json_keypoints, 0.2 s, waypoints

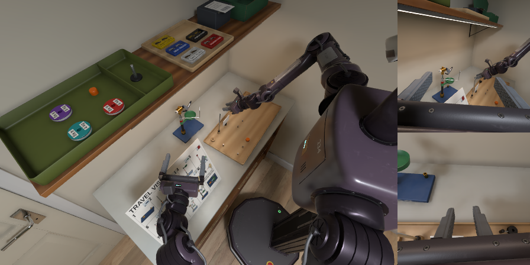R 493 -430 132, 73 -19 -66, -18 -98 8, 32. L 479 110 421, 28 -96 -8, -96 -28 3, 110. Base. Camera 297 355 988, 26 -52 -81, -92 -39 -5
{"right": {"points": [405.8, -407.0, 211.3, 497.8, -404.5, 130.1, 488.5, -455.2, 134.5]}, "left": {"points": [445.7, 225.2, 430.2, 417.0, 92.0, 422.5, 541.7, 128.8, 419.0]}, "base": [0.0, 0.0, 0.000]}

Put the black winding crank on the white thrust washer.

{"right": {"points": [358.5, -444.4, 167.1, 450.1, -476.8, 92.0, 420.8, -519.5, 92.6]}, "left": {"points": [446.3, 225.4, 429.7, 417.7, 92.2, 422.1, 542.3, 129.0, 418.6]}, "base": [0.1, 0.1, 0.000]}
